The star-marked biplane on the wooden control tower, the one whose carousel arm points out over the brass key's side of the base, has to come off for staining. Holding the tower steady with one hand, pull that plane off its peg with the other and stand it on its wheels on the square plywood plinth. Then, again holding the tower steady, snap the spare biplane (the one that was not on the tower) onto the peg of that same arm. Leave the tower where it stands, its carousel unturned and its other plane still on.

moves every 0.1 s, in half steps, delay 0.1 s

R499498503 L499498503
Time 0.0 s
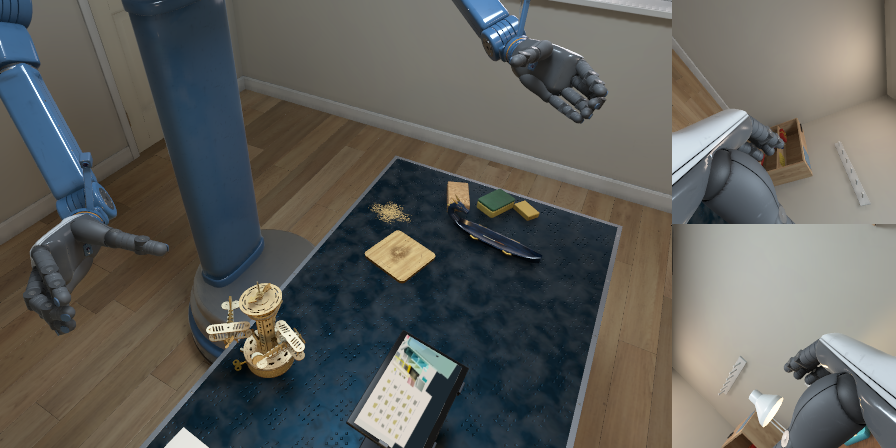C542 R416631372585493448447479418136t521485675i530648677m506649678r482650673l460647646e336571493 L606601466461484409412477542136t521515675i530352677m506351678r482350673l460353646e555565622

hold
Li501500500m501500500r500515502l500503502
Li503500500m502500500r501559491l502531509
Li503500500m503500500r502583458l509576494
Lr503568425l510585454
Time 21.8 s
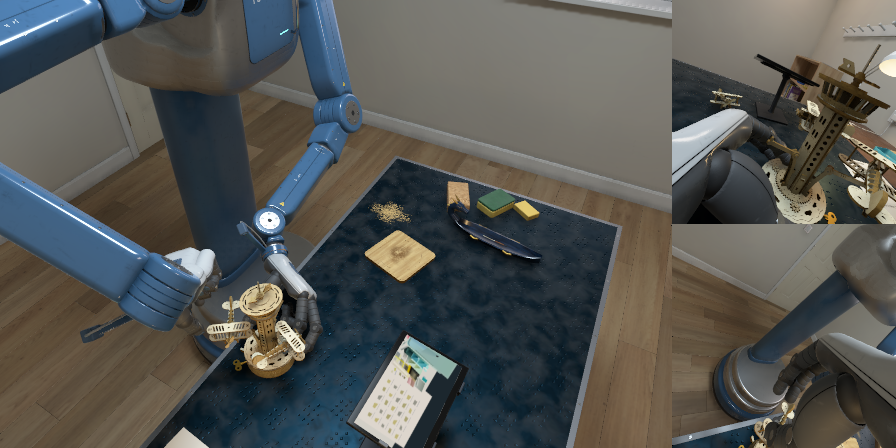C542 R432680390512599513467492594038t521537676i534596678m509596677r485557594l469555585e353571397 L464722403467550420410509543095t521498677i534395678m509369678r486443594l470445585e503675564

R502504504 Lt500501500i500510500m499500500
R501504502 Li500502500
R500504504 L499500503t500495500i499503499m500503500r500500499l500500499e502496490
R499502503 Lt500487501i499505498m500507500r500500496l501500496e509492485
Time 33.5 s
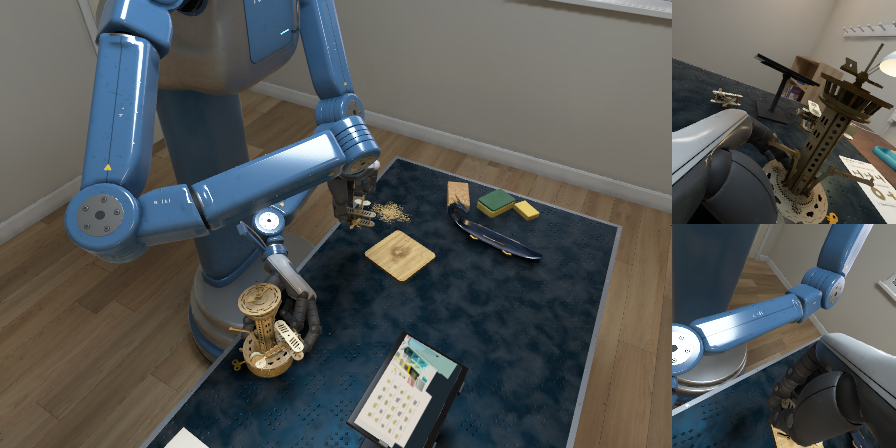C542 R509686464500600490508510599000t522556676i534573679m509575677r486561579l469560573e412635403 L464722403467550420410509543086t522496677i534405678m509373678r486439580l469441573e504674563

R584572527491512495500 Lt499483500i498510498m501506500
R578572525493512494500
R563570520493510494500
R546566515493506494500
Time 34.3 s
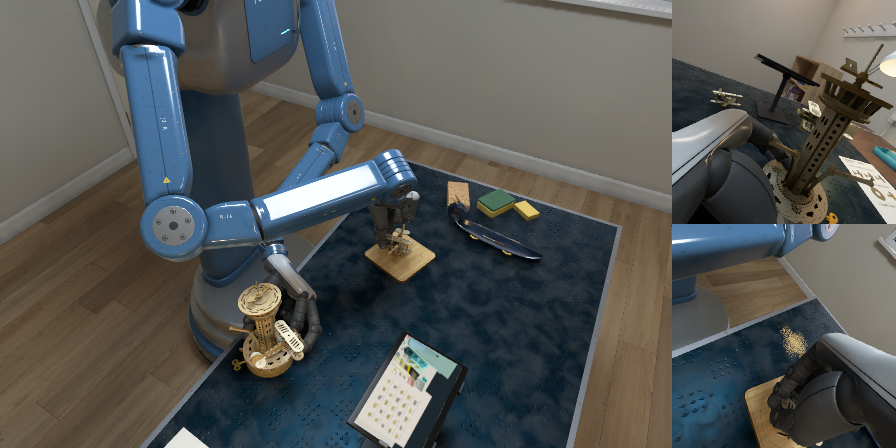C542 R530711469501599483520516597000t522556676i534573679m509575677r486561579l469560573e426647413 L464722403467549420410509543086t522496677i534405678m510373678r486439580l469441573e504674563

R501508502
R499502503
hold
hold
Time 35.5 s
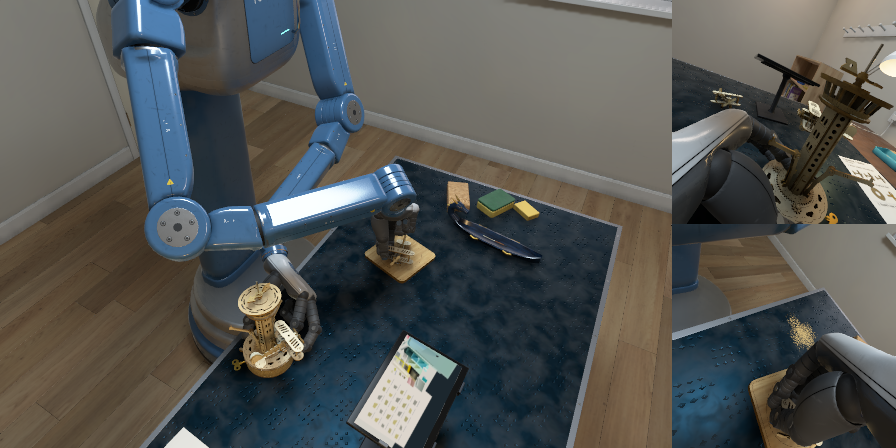C542 R532720468503598481518518597000t522556676i534573679m509575677r486561579l469560573e426649415 L464722403467549420410509543086t522496677i534405678m510373678r486439580l469441573e504674563

hold
Rt500512496m500498499
hold
R501498502
hold
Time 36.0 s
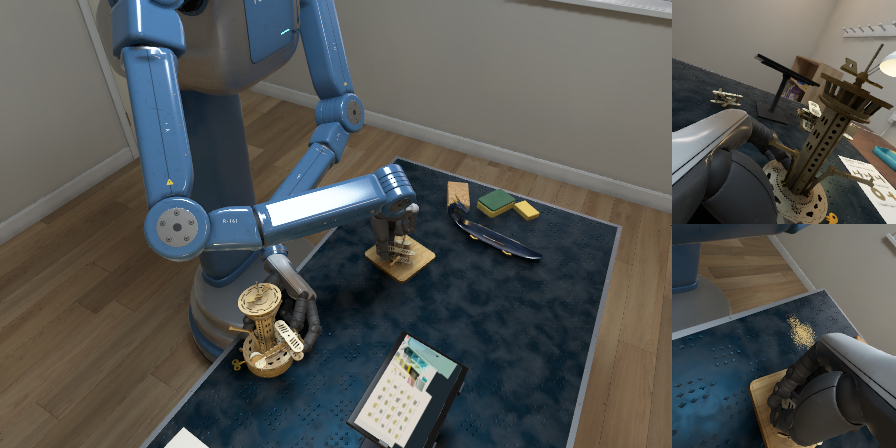C542 R532720468503598481518518597000t521557676i534573678m508575677r486561579l469560573e426649415 L464722403467549420410509543086t522496677i534405678m510373678r486439580l469441573e504674563

Lt501483500
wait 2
Rt501506498i499495498m500499500
Rt500499500i500499500m500499500
R501500502i500501500m500501500
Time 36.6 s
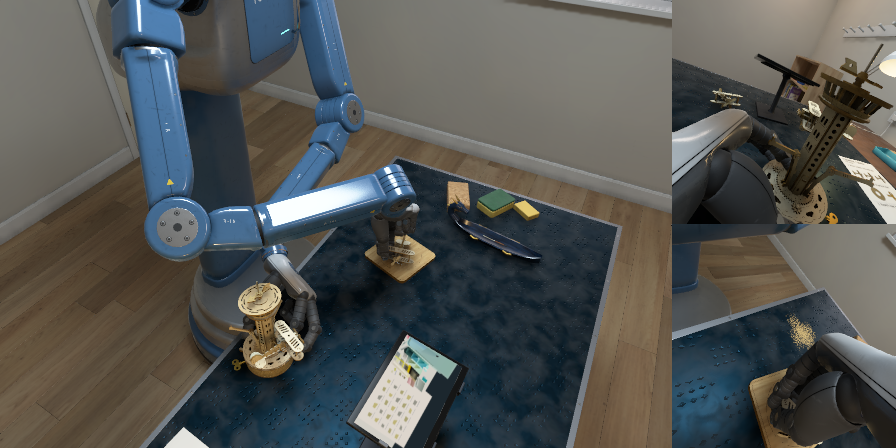C542 R532720468503598481518518597000t521556676i534573678m508575677r486561579l469560573e426649415 L464722403467549420410509543086t522496677i534405678m510373678r486439580l469441573e504674563

hold
Rt500500499i500502500m500502500
R499498503t500499500i500502500m500502500
Rt500495500i500506500m500506500r500500501l500500501
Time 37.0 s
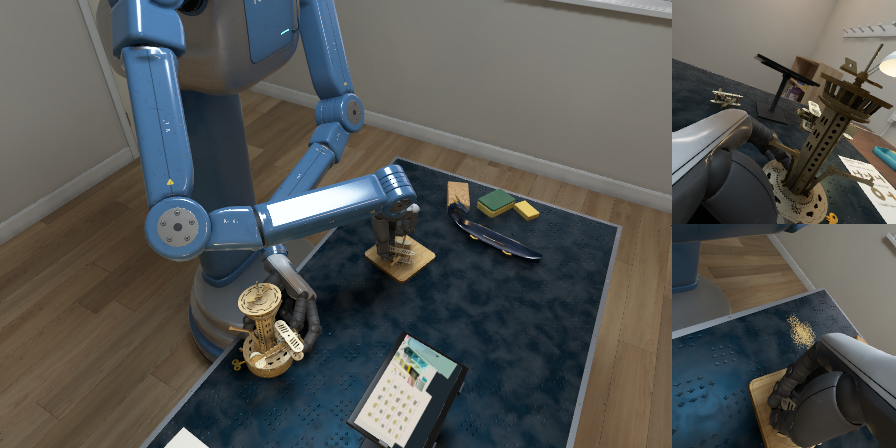C542 R532720468503598481518518597000t521555676i534575679m508576677r486561579l469560573e426649415 L464722403467549420410509543086t522496677i534405678m510373678r486439580l469441573e504674563

Rt500491500i500513500m500511500r500499502l500500504
Rt500489501i500518500m501516501r500497508l501497507
Rt500488501i498520499m501518501r500498505l502495506
Rt500489500i499512498m501519500r500498509l501498506
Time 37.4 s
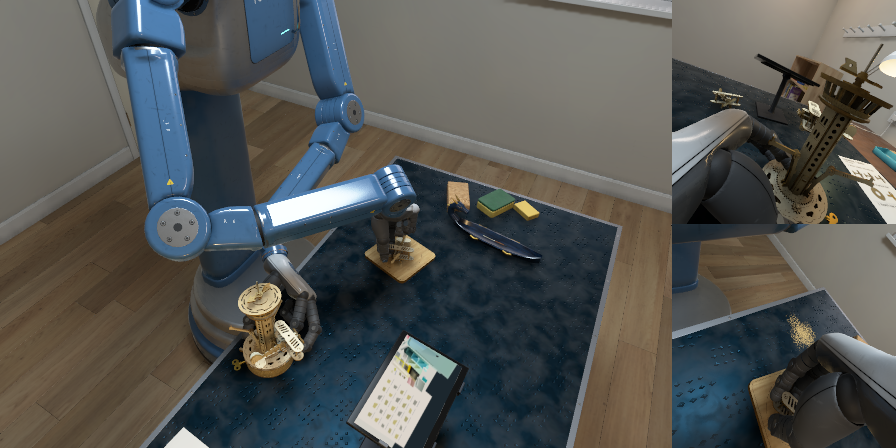C542 R532720468503598481518518597020t521546676i534588679m508587677r486560583l469559577e426649415 L464722403467549420410509543086t522496677i534405678m510373678r486439580l469441573e504674563

Rt500493500i500502500m500514500r500499507l501499504
Rt500498500m500500501r500499506
Ri500497501m500493501l501500502
Rm500492500
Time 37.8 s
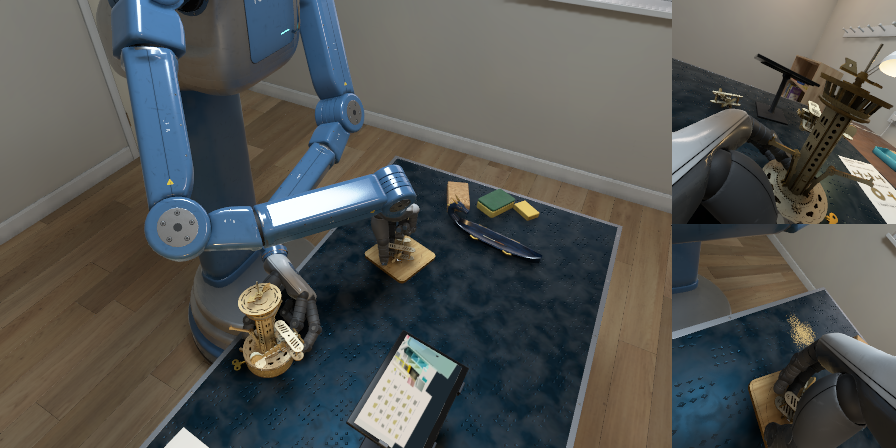C542 R532720468503598481518518597044t521536677i534598678m509604678r486557593l470555583e426649415 L464722403467549420410509543086t522496677i534405678m510373678r486439580l469441573e504674563

Rl500500501
hold
hold
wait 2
Re509486490
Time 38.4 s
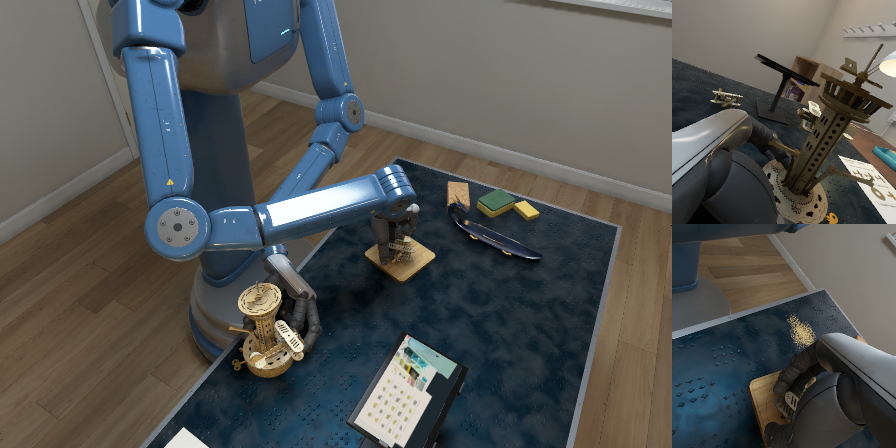C542 R532720468503598481518518597039t521537677i533596678m509597678r486557593l470555584e426649415 L464722403467549420410509543086t522496677i534405678m510373678r486439580l469441573e504674563

Re516470476
Re519458468
Re520456465
Re521454467
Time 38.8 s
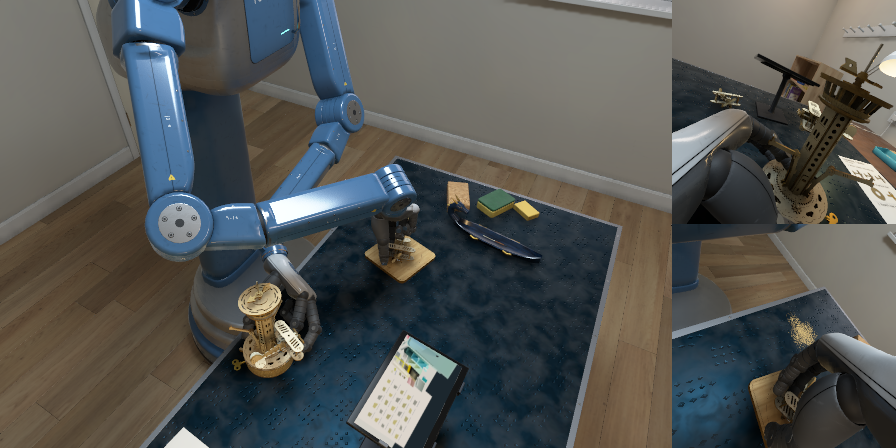C542 R532720468503598481518518597039t521537677i533596678m509597678r486557593l470555584e428644411 L464722403467549420410509543086t522496677i534405678m510373678r486439580l469441573e504674563

Re520456471
Re521454473
Re522456475 Lm499507499
Re523456477
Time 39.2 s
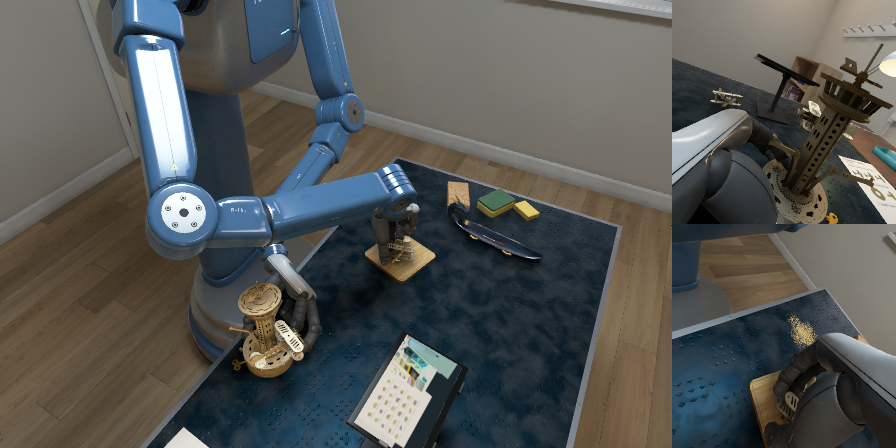C542 R532720468503598481518518597039t521537677i533596678m509597678r486557593l470555584e432635405 L464722403467549420410509543086t522496677i534405678m510373678r486439580l469441573e504674563

Re523456479
Re524454481
Re525454482
Re524458485
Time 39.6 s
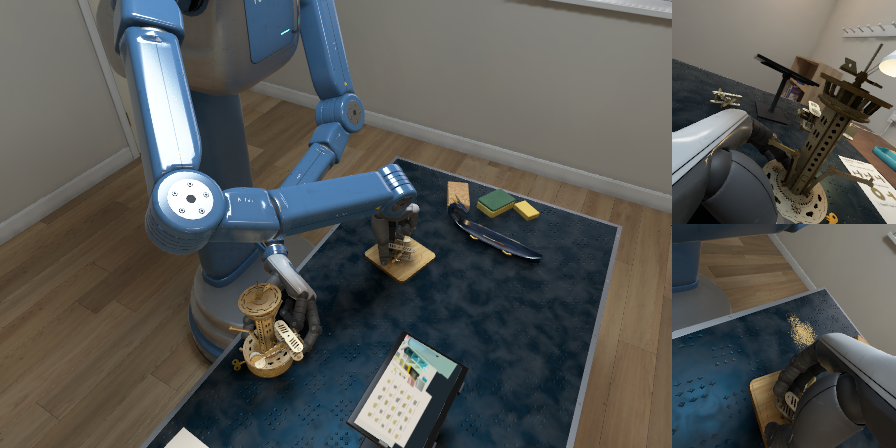C542 R532720468503598481518518597039t521537677i533596678m509597678r486557593l470555584e438623400 L464722403467549420410509543086t522496677i534405678m509373678r486439580l469441573e504674563

hold
hold
hold
R498490505
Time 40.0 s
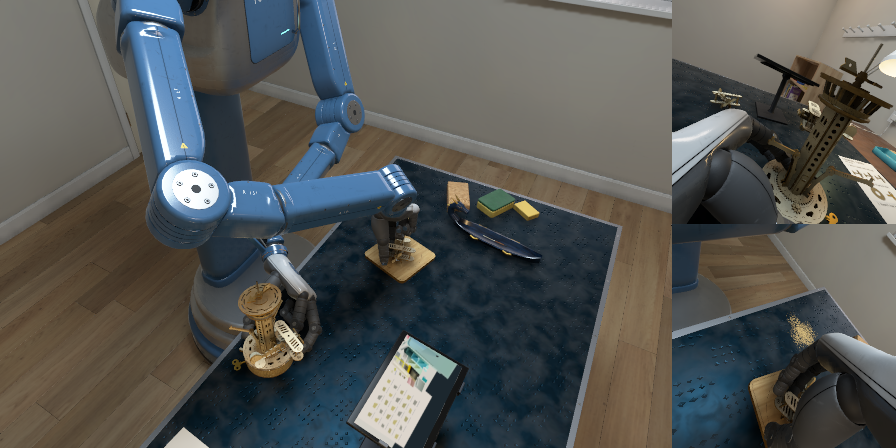C542 R532720468503598481518518597039t521537677i533596678m509597678r486557593l470555584e439620399 L464722403467549420410509543086t522496677i534405678m509373678r486439580l469441573e504674563

R497482508
R494470511
R490460513500502500500
R489448509498504501500
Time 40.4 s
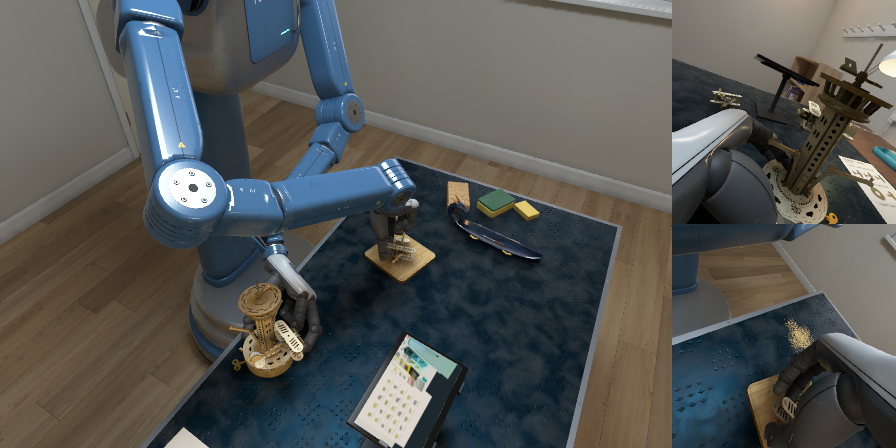C542 R531716470503598481518518597039t521537677i533596678m509597678r486557593l470555584e439619398 L464722403467549420410509543086t522496677i534405678m509373678r486439580l469441573e504674563

R490442502498508501500
R495440485500516500500e481470482
R502442469502524499500e473466479
R508444448502532499500
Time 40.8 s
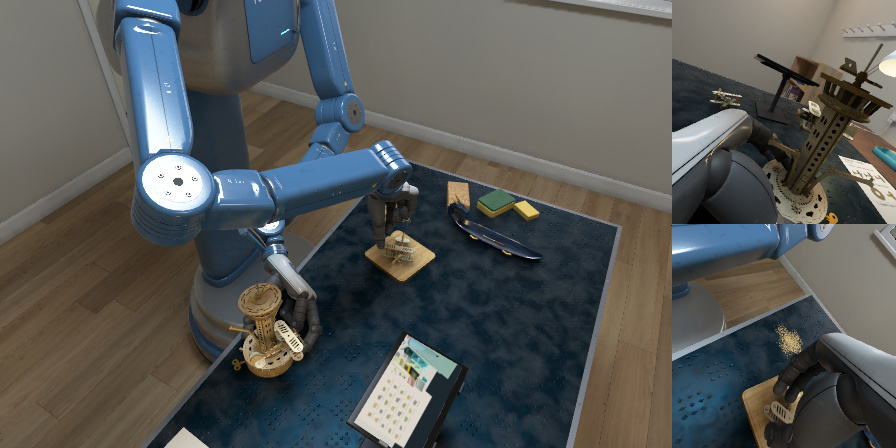C542 R530704467502598481529518594039t521537677i533596678m509597678r486557593l470555584e434612394 L464722403467549420410509543086t522496677i534405678m509373678r486439580l469441573e504675563

R512446438501536497500
R515452430499538498500
R515458430499538498500
R515466430499538498500
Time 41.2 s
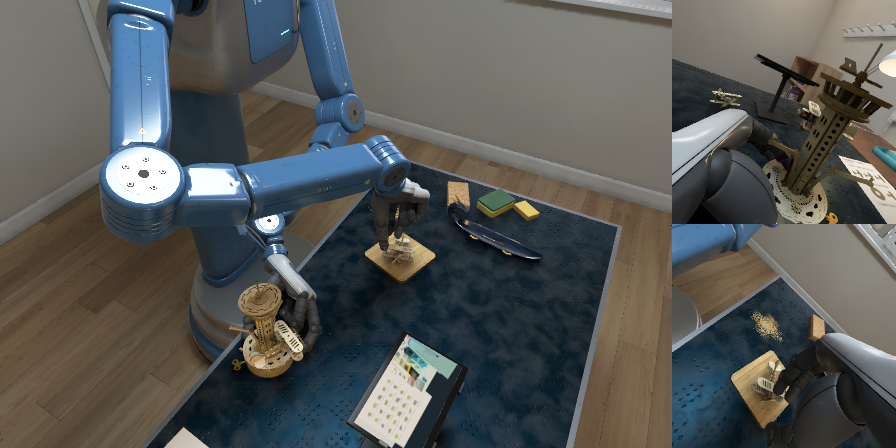C542 R532694453498598482552517584039t521537677i533596678m509597678r486557593l470555584e426607390 L464722403467549420410509543086t522496677i534405678m509373678r486439580l469441573e504675563

R515476430498538496500
R514486428498538496500
R515494430498538496500
R514498428498538496500
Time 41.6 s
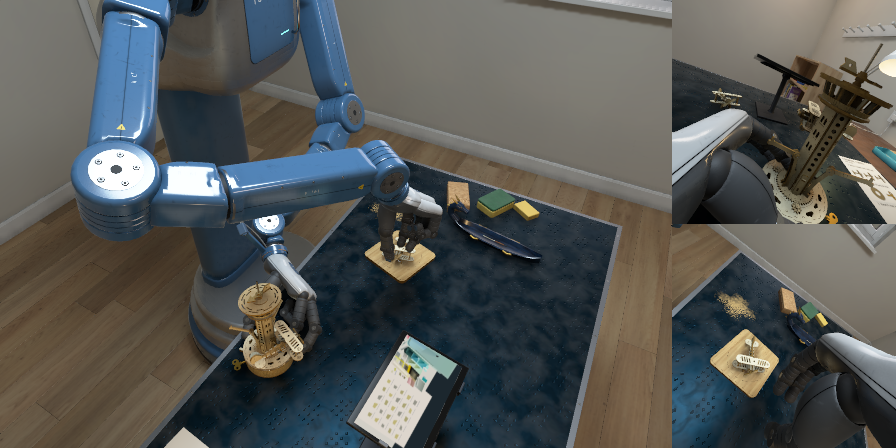C542 R535691440495598483571516569039t521537677i533596678m509597678r486557593l470555584e420605389 L464722403467549420410509543086t522496677i534405678m509373678r486439580l469441573e504675563

R513500431498538496500
R513508431498538496500e486494497
R513516431498538496500e491500500
R515524430498538496500
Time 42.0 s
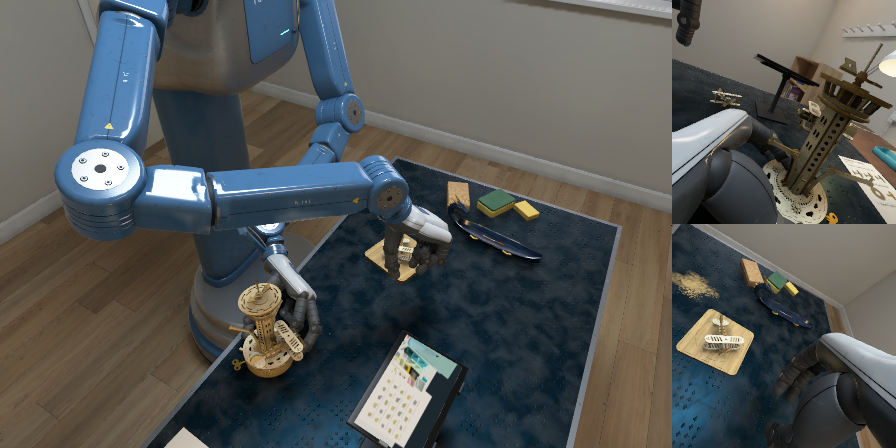C542 R538692425492599485587514547039t521537677i533596678m509597678r486557593l470555584e416604388 L464722403467549420410509543086t522496677i534405678m509373678r486439580l469441573e504675563

R513530431497538497500
R514534433497538497500
R513538435498536496500
R511542445498530496500
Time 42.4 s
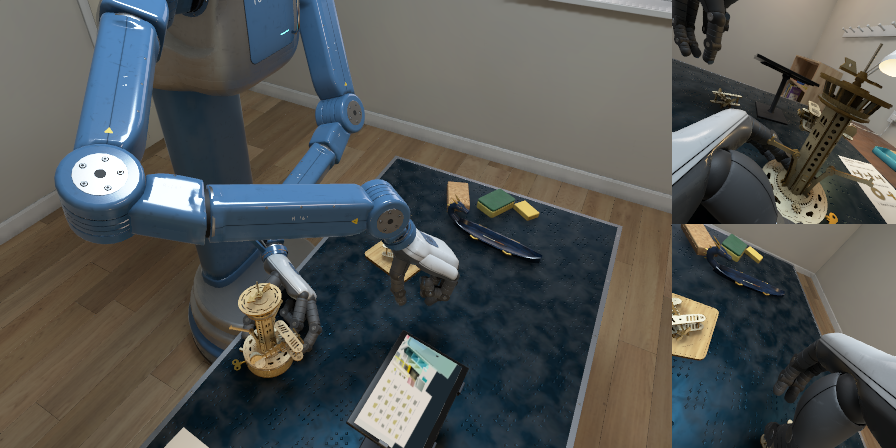C542 R542698411490599487597513521039t521537677i533596678m509597678r486557593l470555584e415606388 L464722403467549420410509543086t522496677i534405678m509373678r486439580l469441573e504675563

R508544457497524497500
R507540475497516497500
R503538488497508497500
R501528497
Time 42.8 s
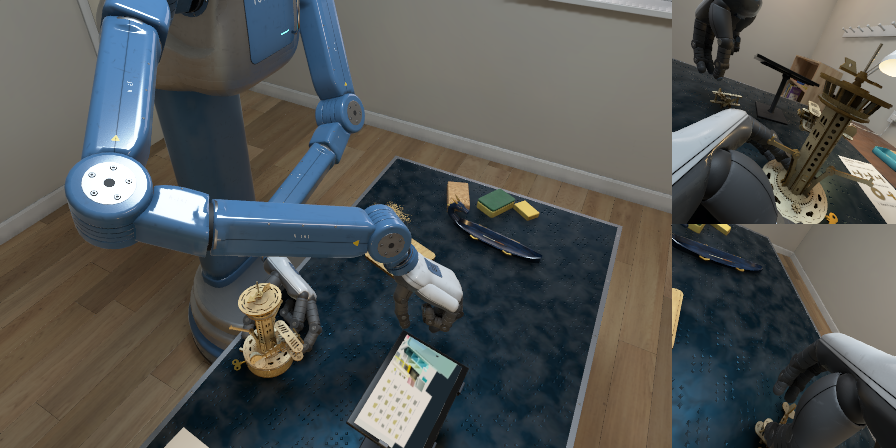C542 R543707402489599489599512506039t521537677i533596678m509597678r486557593l470555584e416610390 L464722403467549420410509543086t522496677i534405678m509373678r486439580l469441573e504675563

R499518503
R500506504 Lt499483501
hold
R499498503
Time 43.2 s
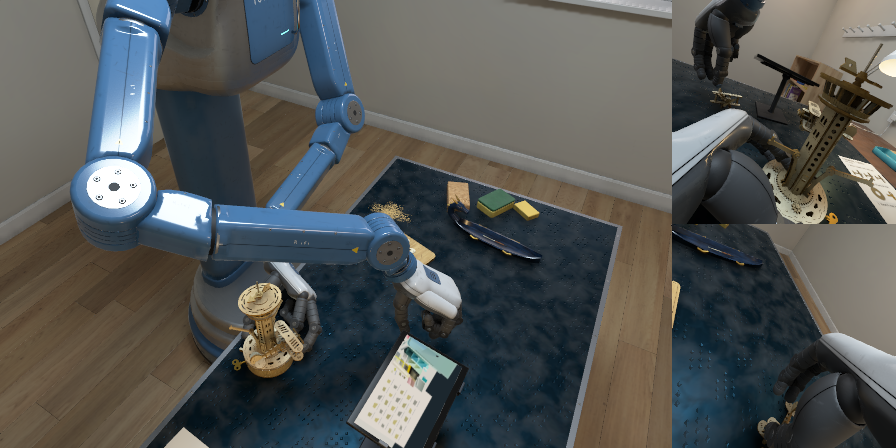C542 R543711402489599488599511505039t521537677i533596678m509597678r486557593l470555584e416612391 L464722403467549420410509543086t522496677i534405678m509373678r486439580l469441573e504675563

hold
hold
hold
R496506500498500501500
R491514495496500500500
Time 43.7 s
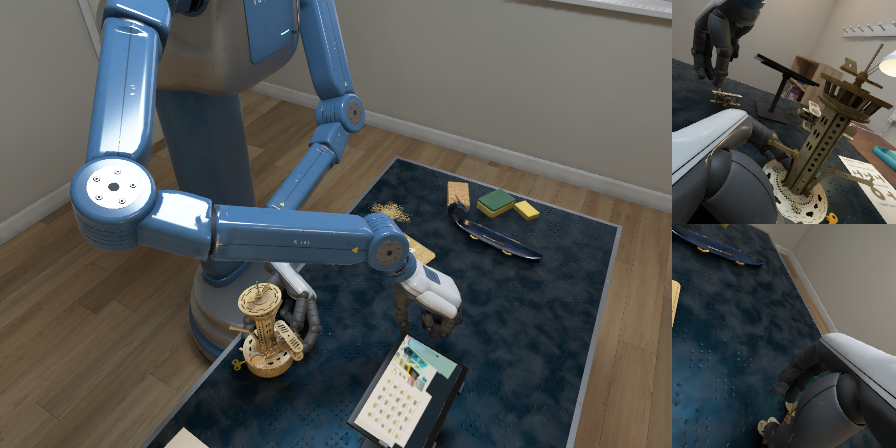C542 R543711402490599488599511506039t521537677i533596678m509597678r486557593l470555584e416613391 L464722403466549420410509543086t522496677i534405678m509373678r486439580l469441573e504675563

R487522490493500499500
R486526489491500500500
R487528490
R490524493496500500500
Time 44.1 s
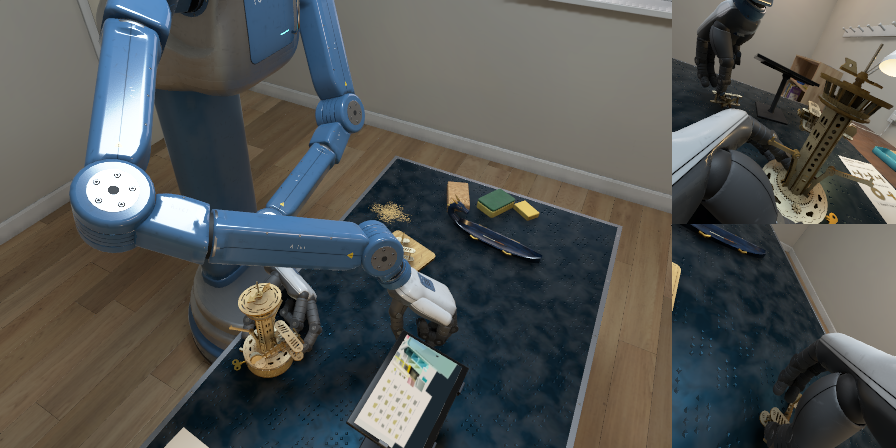C542 R541716399490598484599511505039t521537677i533596678m509597678r486557593l470555584e415614391 L464722403466549420410509543086t522496677i534405678m509373678r486439580l469441573e504675563

R493520494
R493518499e505504502
R496514500
R497508499
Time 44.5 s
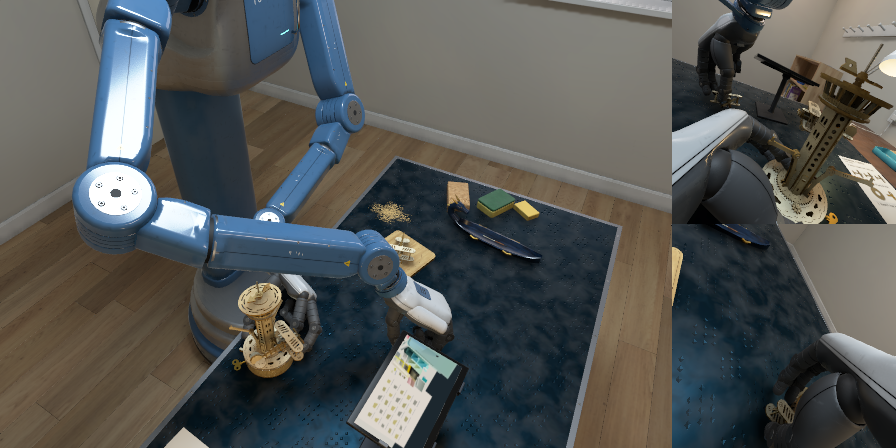C542 R540721398490598482599511505039t521537677i533596678m509597678r486557593l470555584e415616392 L464722403466549420410509543086t522496677i534405678m509373678r486439580l469441573e504675563

hold
hold
hold
Rt500502500i500497500m500499500
R499498503t500505500i500494500m500496500
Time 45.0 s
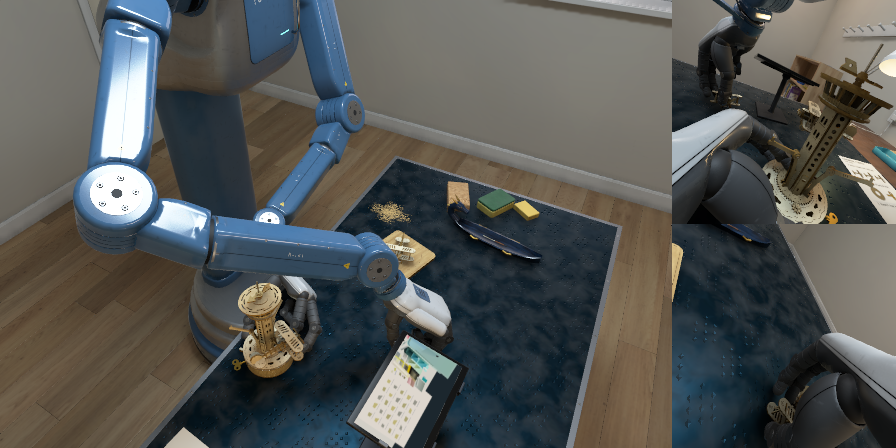C542 R540722397490598482599511505038t521537677i533596678m509597678r486557593l470555584e415616392 L464722403466549420410509543086t522496677i534405678m509373678r486439580l469441573e504675563

Rt500505500i500494500
Rt500505500i500494500m500496500
Rt500505500i500494500m500496500
Rt500505500i500494500m500496501
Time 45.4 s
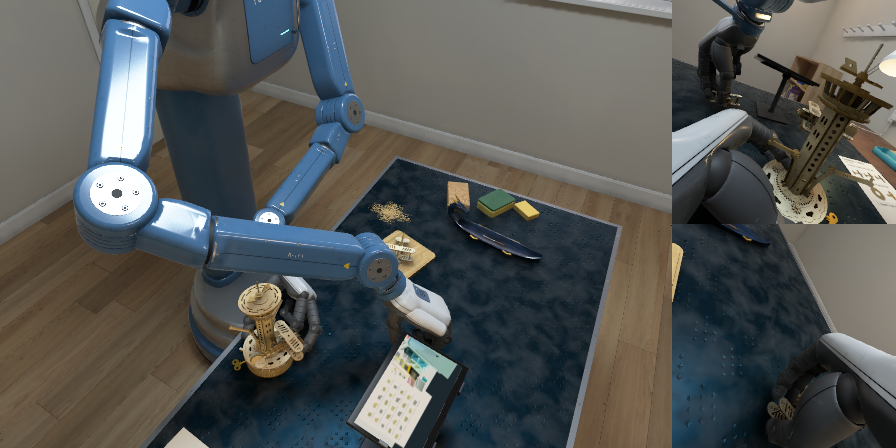C542 R540722397490598482599511505026t521543677i533589678m509592678r486557593l470555584e415616392 L464722403466549420410509543086t522496677i534405678m509373678r486439580l469441573e504675563

Rt500505500i500494500m500495501
Rt500505500i500494500m500495500
Rt500505500i500494500m500494500
Rt500505500i500493500m500494500
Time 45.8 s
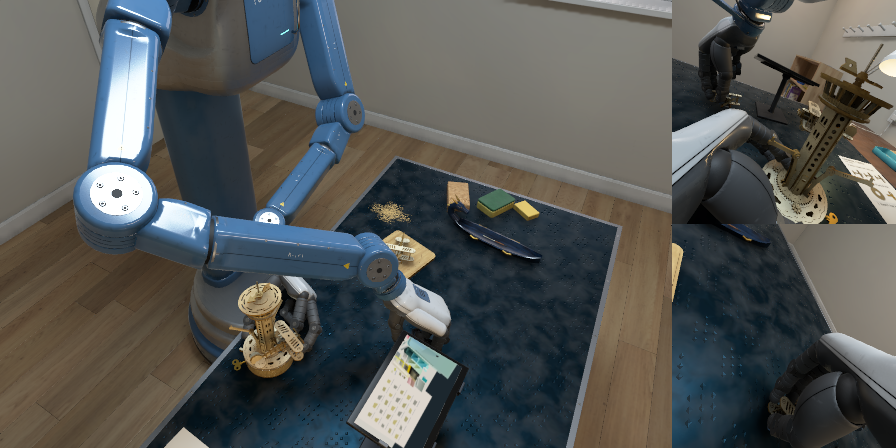C542 R540722397490598482599511505011t521550677i534580679m509585678r486557593l470555584e415616392 L464722403466549420410509543086t522496677i534405678m509373678r486439580l469441573e504675563

Rt500505500i500493500m500494500
Rt500505499i500495499m500494499
Rt500500499i500498499m500494499
Rt500504499i499496499m500498499
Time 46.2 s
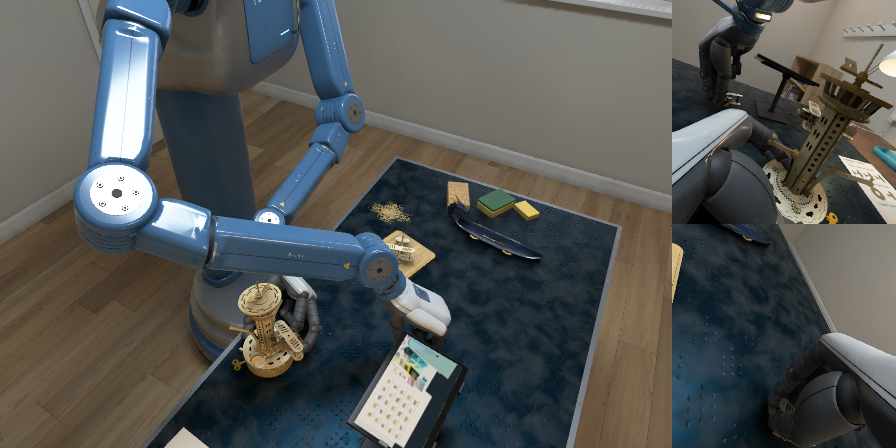C542 R540722397490598482599511505003t521553677i534575679m509579678r486557593l470555584e415616392 L464722403466549420410509543086t522496677i534405678m509373678r486439580l469441573e504675563

Rt501510497i499494498m500498498r500500498l501500498
Rt502516495i498491497m499496497r500500496l501501496
Rt503517495i498491497m499494498r500500496
Rm499494498r500500496l501501496
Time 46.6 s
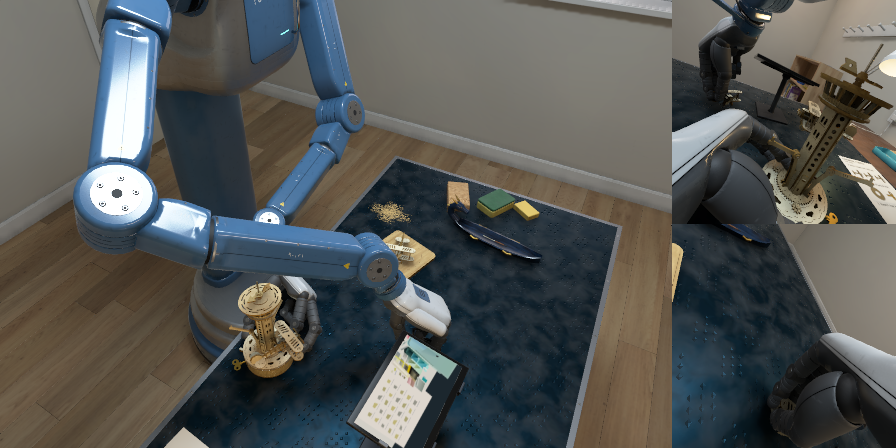C542 R540722397490598482599511505000t521556676i534573678m509577677r486557591l470556581e415616392 L464722403466549420410509543086t522496677i534405678m509373678r486439580l469441573e504675563

Rt502510497m500496498r500500496l501501497
Rt502508498i498494498m500498499r500501496l501501497
Rr500501496l500501497
R498490505r500501496l500501497
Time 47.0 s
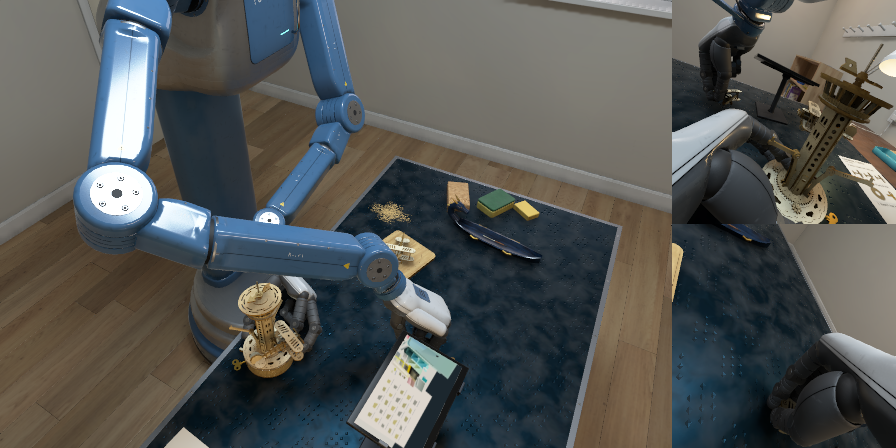C542 R540722397490598482599511505000t521557676i534572678m508576677r486558586l470557577e415616392 L464722403466549420410509543086t522496677i534405678m509373678r486439580l469441573e504675563

R500476509r499501496l500501497
R499462512
R498452516t502509497i498493497m500497499r499501497l500501498
R498454516t502508497m500498499r500502498
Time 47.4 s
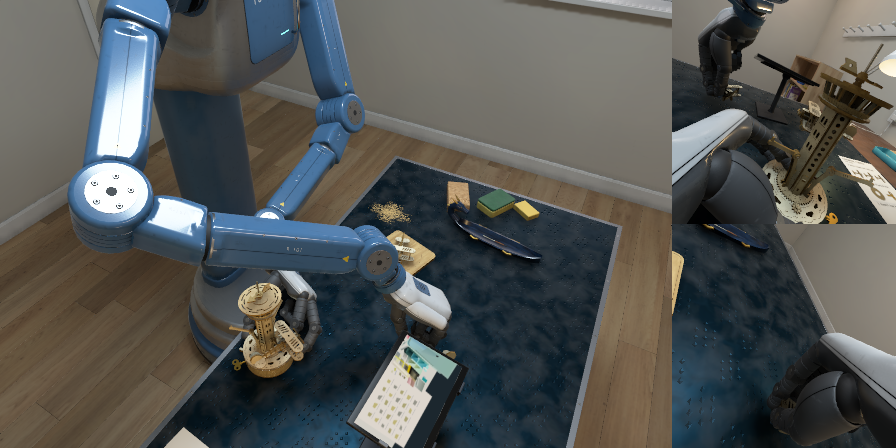C542 R539717399490598482599511505000t521557676i534573678m508576677r486558581l470559574e414615392 L464722403466549420410509543086t522496677i534405678m509373678r486439580l469441573e504675563

R501460513t502510497i497493497m500497499
R499476507t502511496i497493497r500502499l500500499
R500488504t502508498i498494498m500498500
hold
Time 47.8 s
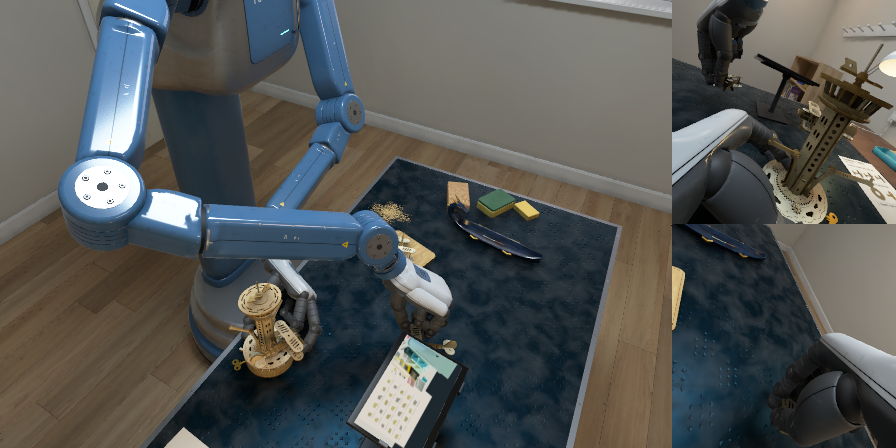C542 R539711401490598482599511505000t521558676i534572678m508575676r486560580l469559572e412612391 L464722403466549420410509543086t522496677i534405678m509373678r486439580l469441573e504675563

Ri498493498
hold
R498494505
R488480516500496500500
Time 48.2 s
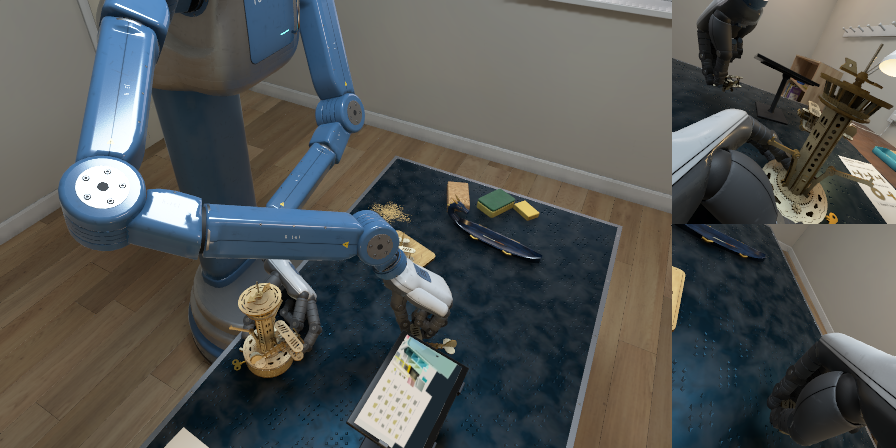C542 R539711401490598482599511505000t521556676i534572678m508576677r486561579l469559572e412612391 L464722403466549420410509543086t522496677i534405678m509373678r486439580l469441573e504675563

R477462527500490500500
R463442540498486501500
R454428544499482503500t501511496i498493497m500498499e461456486
R445418533499478503500t501512496m500497499e454444485
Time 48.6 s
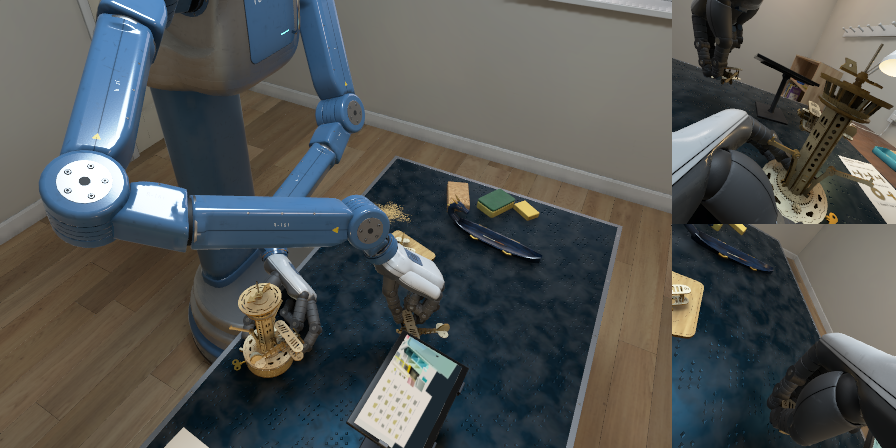C542 R534702406491598481599511512000t521556676i534572678m508576677r486561579l469559572e408609389 L464722403466549420410509543086t522496677i534405678m509373678r486439580l469441573e504675563

R438414514499474503500t501513495i497492496m500496498
R432416490500470504500i497492497
R429416472498468505500t501513496i497491497
R427416458498466505500
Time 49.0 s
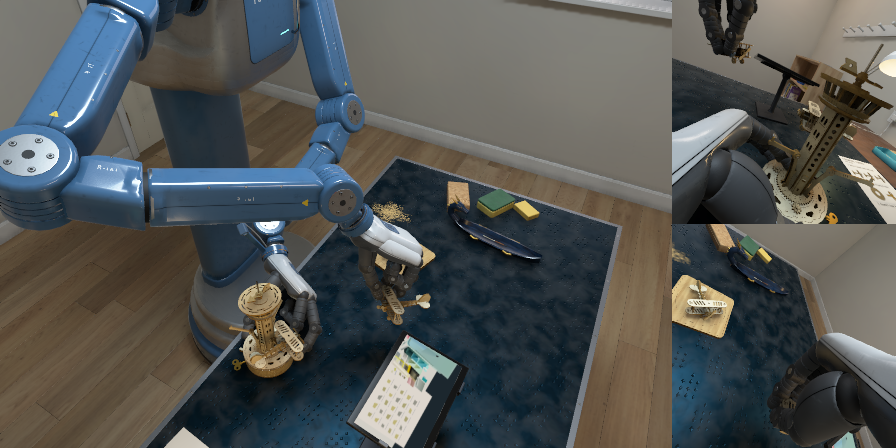C542 R522686407495597477594512530000t522557676i534572678m508576677r486561579l469559572e395597387 L464722403466549420410509543086t522496677i534405678m509373678r486439580l469441573e504675563

R424416457499466507500
R425420452501466506500
R423428449500468504500
R420444441498468505500
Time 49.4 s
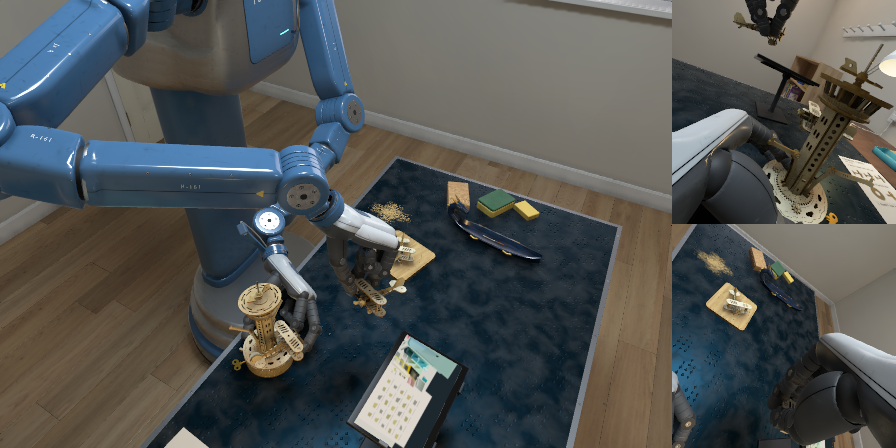C542 R507670397499596473584515552000t521557676i534571678m508576677r486561579l469559572e379585387 L464722403466549420410509543086t522496677i534405678m509373678r486439580l469441573e504675563

R416458437498466505500
R412474429498466505500
R408486424498466505500
R407490423498466505500
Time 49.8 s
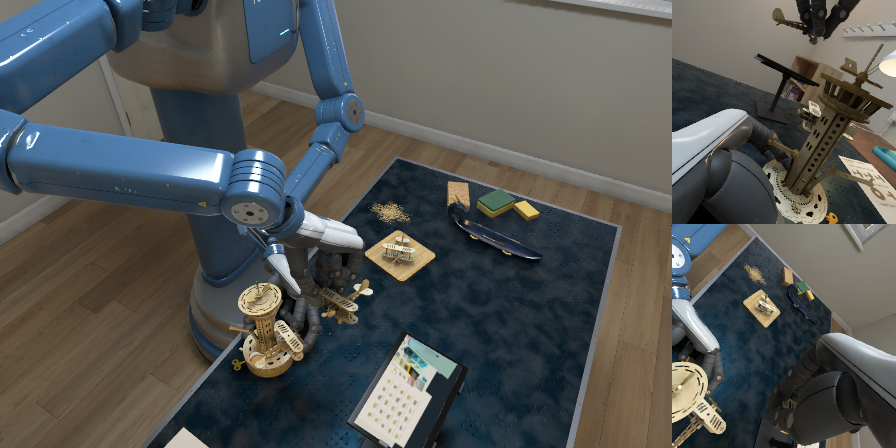C542 R490663384504596471569518570000t521557676i534571678m508576677r486561579l469559572e365577391 L464722403466549420410509543086t522496677i534405678m509373678r486439580l469441573e504675563

R408492424498466505500
R405496432496466506500
R402502445496464506500
R395508461496462506500
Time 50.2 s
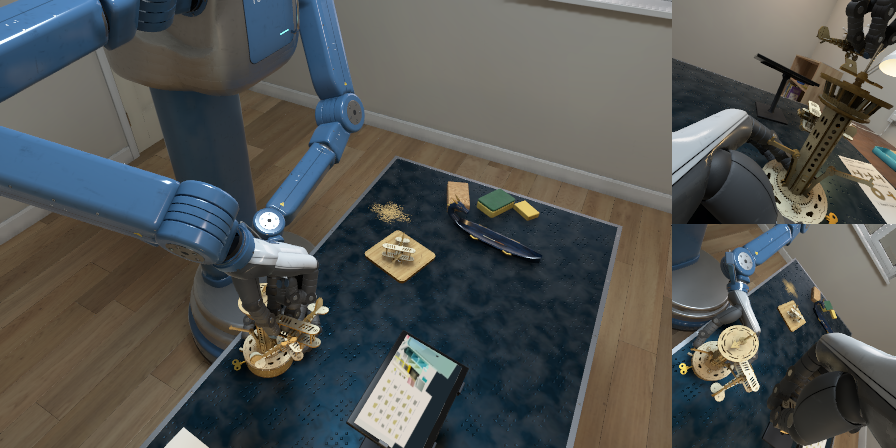C542 R469662368510595471546521586000t521557676i534571678m508576677r486561579l469559572e354571396 L464722403466549420410509543086t522496677i534405678m509373678r486439580l469441573e504675563

R391514476496462506500
R388520488494462507500
R387524497494462507500e462482523
R393528505496462506500e463484525
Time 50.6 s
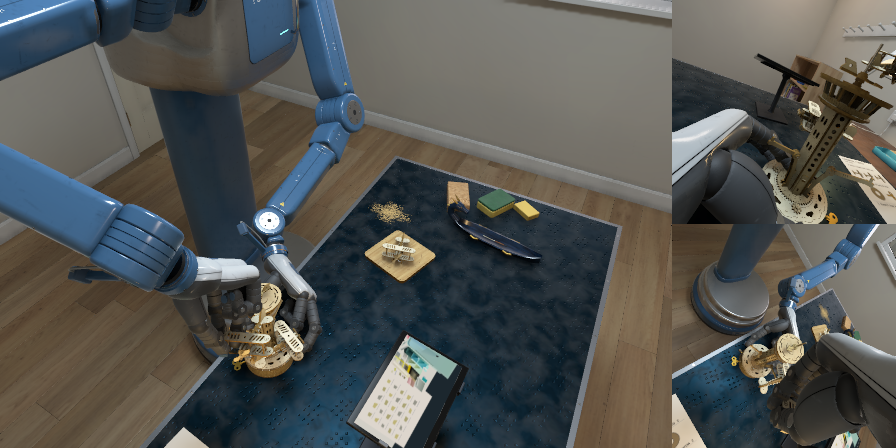C542 R450665364516594471524525594000t521557676i534571678m508576677r486561579l469559572e347567400 L464722403466549420410509543086t522496677i534405678m509373678r486439580l469441573e504675563

R402532516498464505500e467486523
R419538533498470505500 Li498511497m501506500
R434544553498476505500
R448550571498480505500
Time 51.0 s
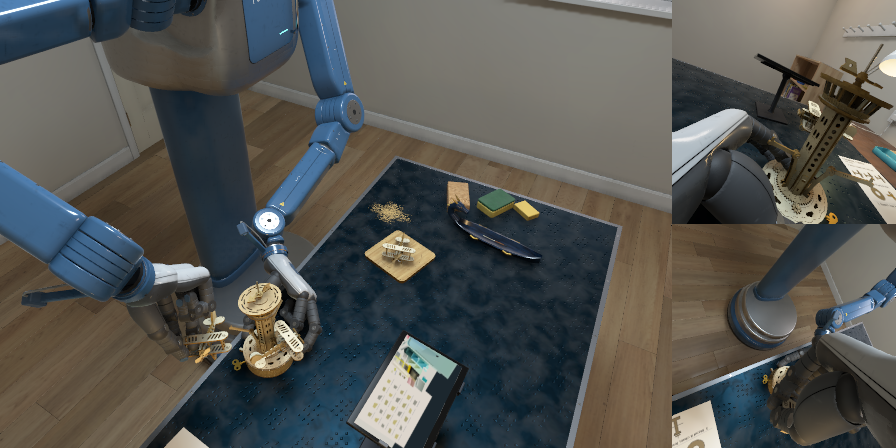C542 R432673368521594473501528596000t521557676i534571678m508576677r486561579l469559572e339563406 L464722403466549420410509543086t522496677i534405678m509373678r486439580l469441573e504674563

R460552583499484503500
R471552583499486503500
R481550576499488503500t500514495m500497499
R498544560501490502500
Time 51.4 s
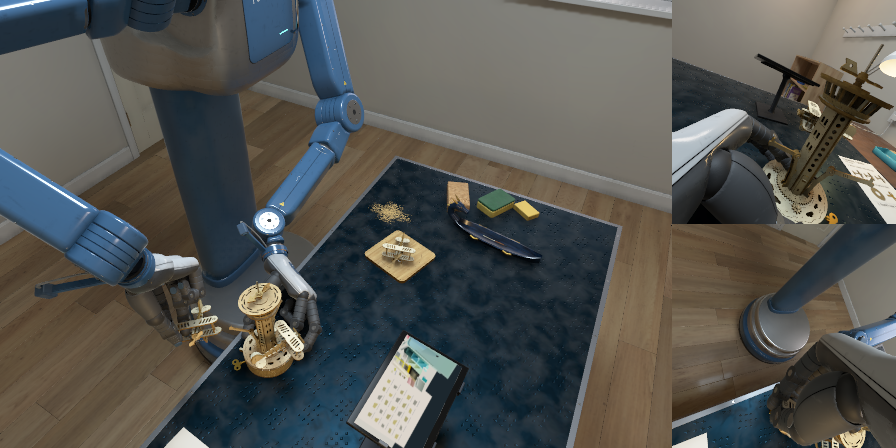C542 R425684383522594473489530595000t521557676i534571678m508576677r486561579l469559572e335560410 L464722403467549420410509543086t522496677i534405678m510373678r486439580l469441573e504674563

R516536546
R533526529502496499500
R539518520
R535510511
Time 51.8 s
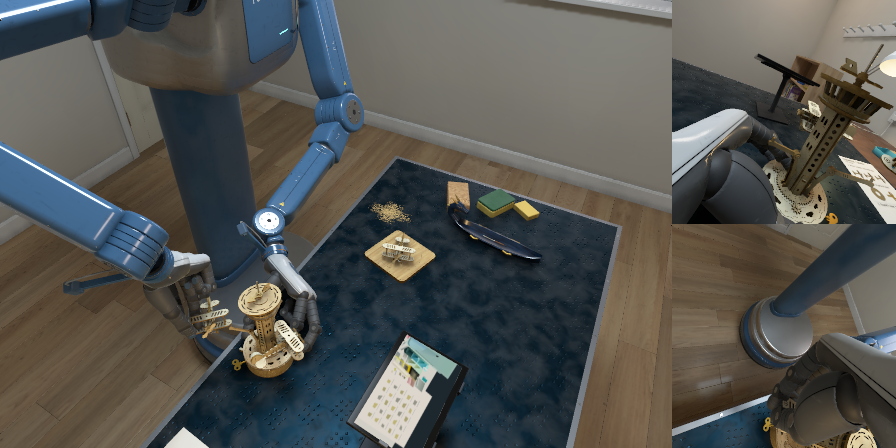C542 R429692391523594474485529594000t521557676i534571678m508576677r486561579l469559572e338562407 L464722403467549420410509543086t522496677i534405678m510373678r486439580l469441573e504674563

R527504508t500509497i498493497m500499500
R518502505
R511500504
hold
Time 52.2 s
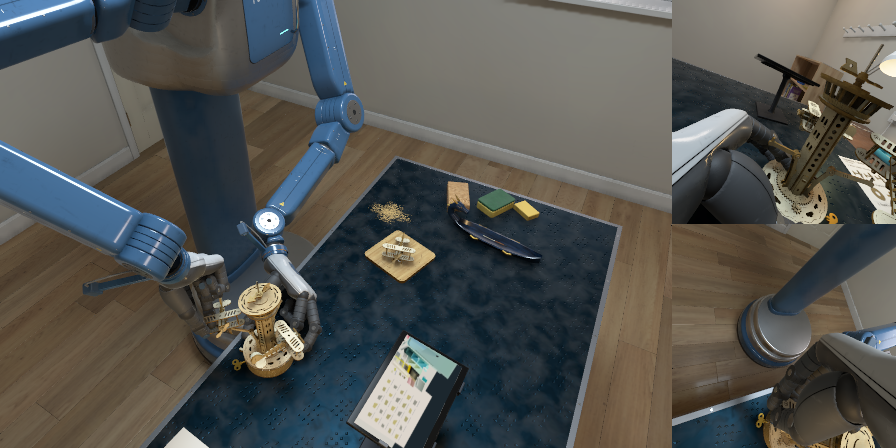C542 R434693392523594475485529595000t521557676i534571678m508576677r486561579l469559572e342565404 L464722403467549420410509543086t522496677i534405678m510373678r486439580l469441573e504674563

hold
hold
R503498503500506496500
R506500504499512492500
R507502506500516489500
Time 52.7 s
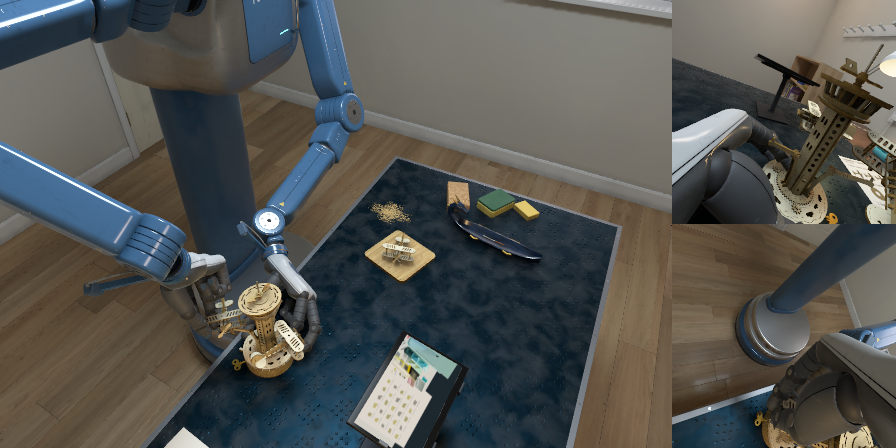C542 R435693392524594474488529595000t521557676i534570678m508576677r486561579l469559572e342565404 L464722403467549420410509543086t522496677i534405678m510373678r486439580l469441573e504674563

R507502506500514489500t501511497m501498500
R504500505500508491500t501512496i497492497
Rt501514495m500497499
R499496503499500498500t501511496i497492497m500498499
